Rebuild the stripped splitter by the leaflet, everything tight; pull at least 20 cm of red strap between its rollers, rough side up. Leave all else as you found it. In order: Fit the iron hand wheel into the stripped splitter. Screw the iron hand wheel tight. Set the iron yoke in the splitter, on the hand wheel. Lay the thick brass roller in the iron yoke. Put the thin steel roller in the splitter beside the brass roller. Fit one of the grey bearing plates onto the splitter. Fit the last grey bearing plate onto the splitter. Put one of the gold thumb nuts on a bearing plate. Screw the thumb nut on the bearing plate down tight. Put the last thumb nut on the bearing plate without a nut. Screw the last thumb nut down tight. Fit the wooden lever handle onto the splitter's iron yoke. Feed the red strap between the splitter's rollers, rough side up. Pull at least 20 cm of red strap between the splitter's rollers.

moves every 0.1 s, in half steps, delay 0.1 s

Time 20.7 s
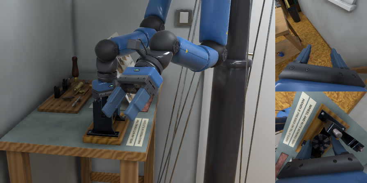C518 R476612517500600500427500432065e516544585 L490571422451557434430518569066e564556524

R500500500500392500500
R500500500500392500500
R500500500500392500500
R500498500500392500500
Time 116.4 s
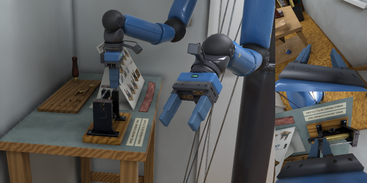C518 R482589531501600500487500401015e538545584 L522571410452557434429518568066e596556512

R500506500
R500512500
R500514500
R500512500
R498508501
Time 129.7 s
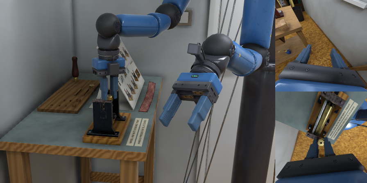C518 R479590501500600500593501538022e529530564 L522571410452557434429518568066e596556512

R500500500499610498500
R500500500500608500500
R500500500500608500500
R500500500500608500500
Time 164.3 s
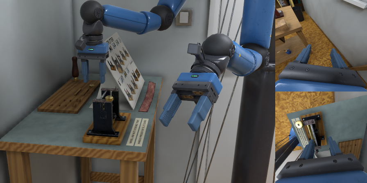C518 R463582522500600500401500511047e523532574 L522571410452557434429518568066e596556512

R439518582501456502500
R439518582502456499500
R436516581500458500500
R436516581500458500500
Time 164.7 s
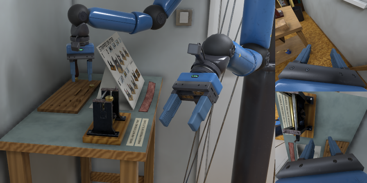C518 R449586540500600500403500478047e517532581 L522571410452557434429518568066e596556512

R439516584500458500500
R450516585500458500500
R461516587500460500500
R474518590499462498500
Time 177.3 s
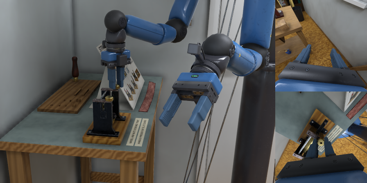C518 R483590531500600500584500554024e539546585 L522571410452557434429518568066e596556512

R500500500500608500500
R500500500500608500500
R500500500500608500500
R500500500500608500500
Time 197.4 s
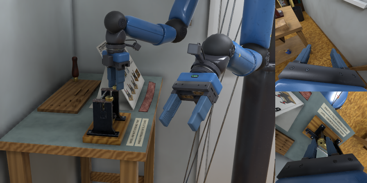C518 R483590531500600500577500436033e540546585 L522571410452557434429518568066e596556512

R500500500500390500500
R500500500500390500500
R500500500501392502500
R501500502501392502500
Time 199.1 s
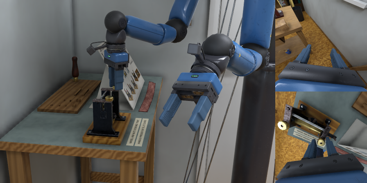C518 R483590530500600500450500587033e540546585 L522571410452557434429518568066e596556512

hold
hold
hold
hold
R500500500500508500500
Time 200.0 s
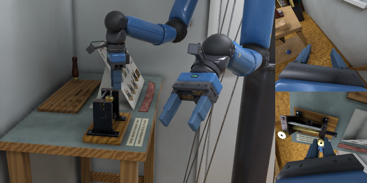C518 R483590531500600500483500599023e540546585 L522571410452557434429518568066e596556512

R500500500500610500500
R500500500500610500500
R500500500500608500500
R500500500500608500500
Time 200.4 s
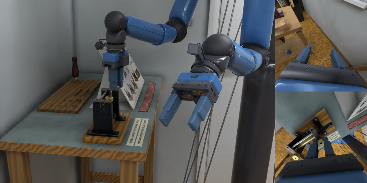C518 R483590531500600500561500579023e540546585 L522571410452557434429518568066e596556512

R500500500500610500500
R500500500500610500500
R500500500500608500500
R500500500500608500500
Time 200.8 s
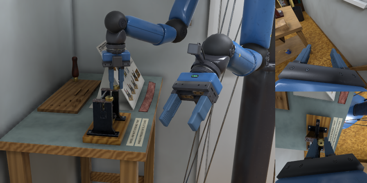C518 R483590531500600500600500508023e540546585 L522571410452557434429518568066e596556512

R500500500500610500500
R500500500500610500500
R500500500500608500500
R500500500500608500500
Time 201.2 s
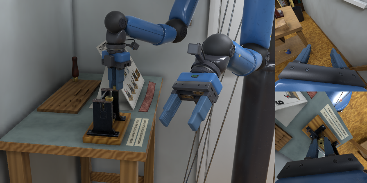C518 R483590531500600500573500431023e540546585 L522571410452557434429518568066e596556512

R500500500500610500500
R500500500500610500500
R500500500500608500500
R498500501500608500500
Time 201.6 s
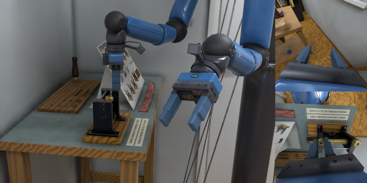C518 R483590531500600500498500400023e540546585 L522571410452557434429518568066e596556512

R498500501500610500500
R498500501500610500500
R500500500500608500500
R500500500500608500500
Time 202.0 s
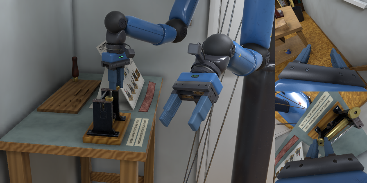C518 R483590531500600500424500434023e540546585 L522571410452557434429518568066e596556512

R500500500500610500500
R500500500500610500500
R500500500500610500500
R500500500500600500500
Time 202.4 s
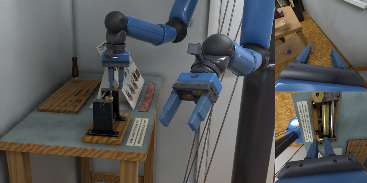C518 R483590531500600500401500512023e540546585 L522571410452557434429518568066e596556512

R500500500500562500500
R500500500500522500500
hold
hold
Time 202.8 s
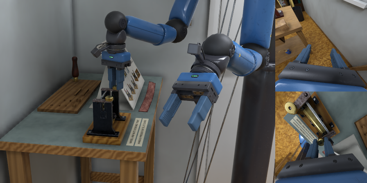C518 R483591531500600500418500557023e540546585 L522571410452557434429518568066e596556512

R500500500500500500510
hold
hold
hold
hold
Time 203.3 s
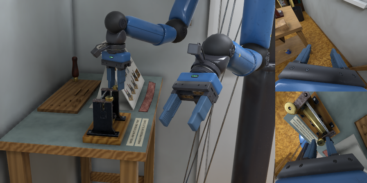C518 R483591530500600500418500557033e540546585 L522571410452557434429518568066e596556512

hold
R500498500500476500500
R500498500500432500500
R500500500500404500500
R501500502500396500500
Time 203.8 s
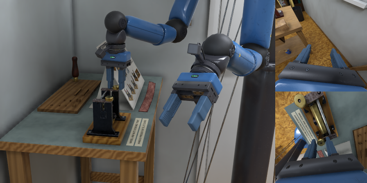C518 R483590530500600500404500526033e540546585 L522571410452557434429518568066e596556512

R501500502500394500500
R500500500500396500500
R500500500500396500500
R500498500500394500500
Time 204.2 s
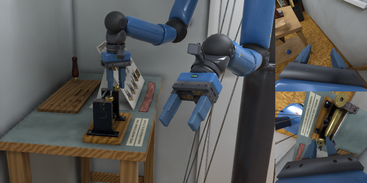C518 R483591531500600500414500449033e540546585 L522571410452557434429518568066e596556512

R500498500500394500500
R500500500500394500500
R500500500500394500500
R500500500500396500500
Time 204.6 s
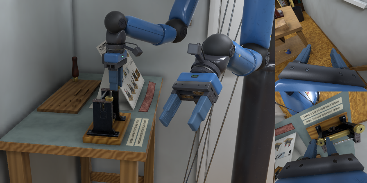C518 R483591531500600500478500403033e540546585 L522571410452557434429518568066e596556512

R500500500500396500500
R500500500500394500500
R500498500500394500500
R501498502500394500500
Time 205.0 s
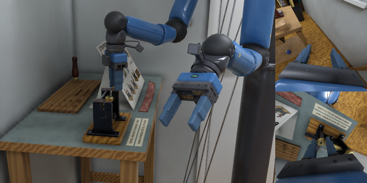C518 R483591530500600500555500416033e540546585 L522571410452557434429518568066e596556512

R502500501500396500500
R502500499500396500500
R500500500500418500500
R500500500500460500500
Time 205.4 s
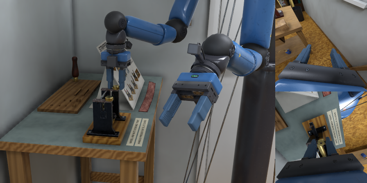C518 R483590531500600500598500479033e540546585 L522571410452557434429518568066e596556512

hold
hold
R500498500500500500467
hold
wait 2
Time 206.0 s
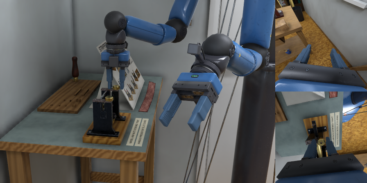C518 R483590530500600500599500489033e539546585 L522571410452557434429518568066e596556512

hold
hold
R500500500501508502500
R500500500501546502500
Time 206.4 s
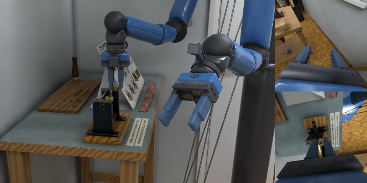C518 R483590530500600500599500488024e539546585 L522571410452557434429518568066e596556512

R500500500500586500500
R500500500500602500500
R500500500500604500500
R500500500500606500500
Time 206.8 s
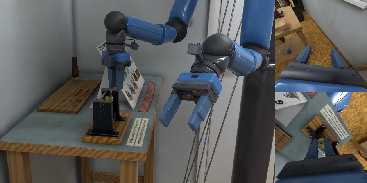C518 R483590531500600500573500432024e540546585 L522571410452557434429518568066e596556512

R500500500500606500500
R500500500500604500500
R500500500500604500500
R500500500500606500500
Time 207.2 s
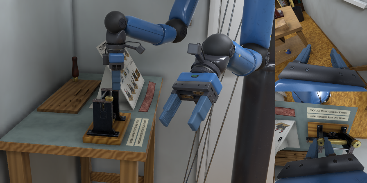C518 R483590531500600500502500400024e540546585 L522571410452557434429518568066e596556512

R500500500500608500500
R500500500500608500500
R500500500500606500500
R500500500500606500500
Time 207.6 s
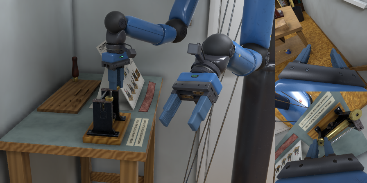C518 R483591531500600500429500429023e540546585 L522571410452557434429518568066e596556512

R500500500500608500500
R500500500500610500500
R500500500500602500500
R500500500500562500500
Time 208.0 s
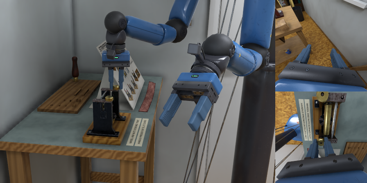C518 R483591531500600500400500502024e540546585 L522571410452557434429518568066e596556512

R500500500500522500500
hold
hold
R500500500500502500510
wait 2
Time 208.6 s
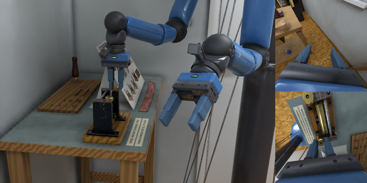C518 R483591531500600500402500520024e540546585 L522571410452557434429518568066e596556512

hold
hold
hold
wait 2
R483476513500504500500
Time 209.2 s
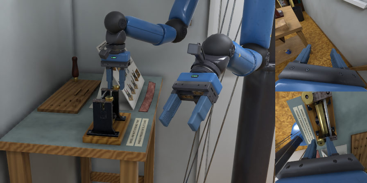C518 R483591531500600500402500521034e540546585 L522571410452557434429518568066e596556512

R464458528500508500500
R439468545501514502500
R423486560501518502500
R420498564500520500500
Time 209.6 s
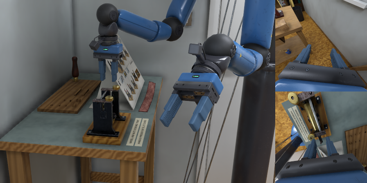C518 R473585538500600500404500528034e535545585 L523571410452557434429518568066e596556512

R419498563500520500500
R424498563500520500500
R430498564501522502500
R435496569501522502500
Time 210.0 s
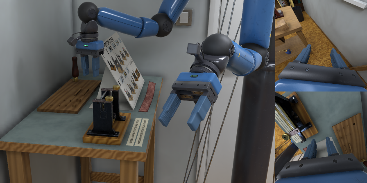C518 R456585552501600500410501543034e526541589 L522571410452557434429518568066e596556513

R441496575500520500500
R447498582500520500500
R453500587501522502500
R459498589501524502500
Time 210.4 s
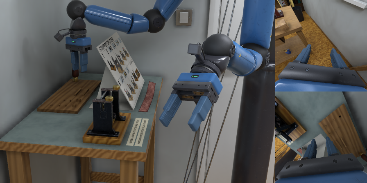C518 R443584569500600500418501557034e518538595 L522571410452557434429518568066e596556512

R464496592500522500500
R468498591500522500500
R469498587502522501500
R477498568502516501500
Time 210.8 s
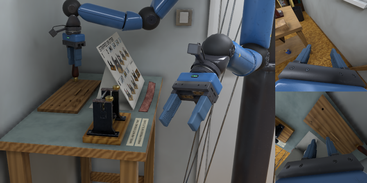C518 R435584590500600499429500571034e514536603 L522571410452557434429518568066e596556512

R485498543500510500500
R493500520
hold
hold
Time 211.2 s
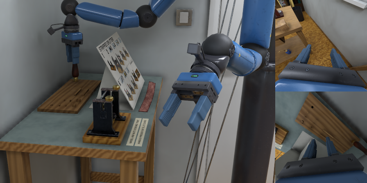C518 R432584598500600500434500575034e511534607 L522571410452557434429518568066e596556512

hold
hold
B496502500
B485506499
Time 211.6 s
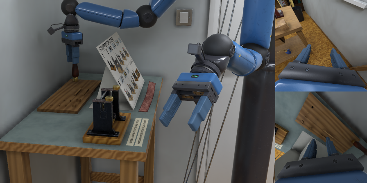C518 R432584598500600500434500575034e511534607 L522571410452557434429518568066e596556512

B474510498
B470511498
B477508499
hold
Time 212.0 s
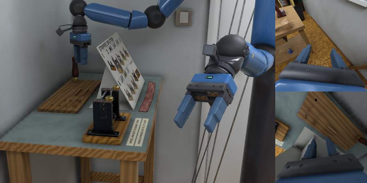C518 R443584597500600500435500576034e521534606 L533571409452557434429518568066e605556511

hold
hold
hold
hold
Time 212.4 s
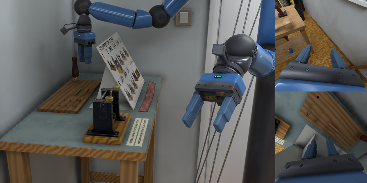C518 R444584597500600500434500576034e524534606 L533571409452557434429519568066e608556511

hold
hold
hold
hold
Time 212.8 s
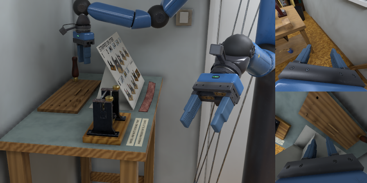C518 R445583597500600500434500576034e523534606 L535571409452557434429518568066e607556511

hold
R487506522497504505525
R487502545497508511500
R486500570494512518500
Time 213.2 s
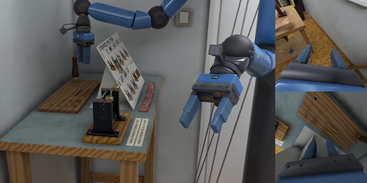C518 R443584600497600499436499577034e524535607 L533572409452558434429519568066e608556511

R483496590490514523500
R479498599488516524500
R473502600488518524500
R471504601488518524500
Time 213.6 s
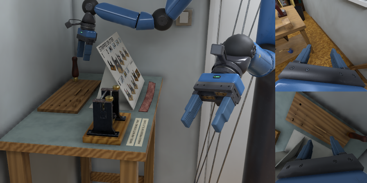C518 R439584619480598493446495584059e528538616 L534571409452557434429518568066e608556511

R473504598486516524500
R473500598486516524500
R476498597486516524500
R478498595486514524500
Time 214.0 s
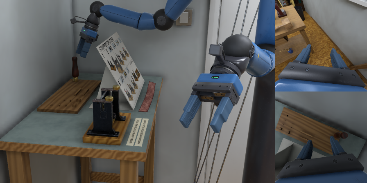C518 R432585642461591486458496591059e531539626 L534571409452557434429518568066e608556511

R479504591485514521500
R483516569488510516500
R489526542494506510500
R495526520497504505500
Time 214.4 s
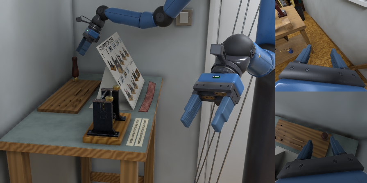C518 R428587659448583481466500594059e531537635 L534571409452557434429518568066e608556511

R499518504
R501508498
R501502498
hold
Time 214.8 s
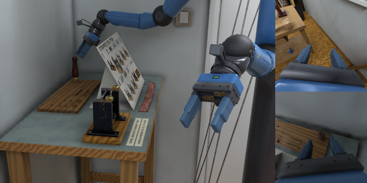C518 R428590660446582481467501595059e531536637 L534571409452557434429518568066e608556511

hold
hold
hold
R500500500
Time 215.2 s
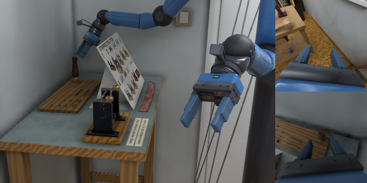C518 R428591660446582481467501595059e531536637 L534571409452557434429518568066e608556511

hold
hold
R481528497501498502492
R461558492
R460560490
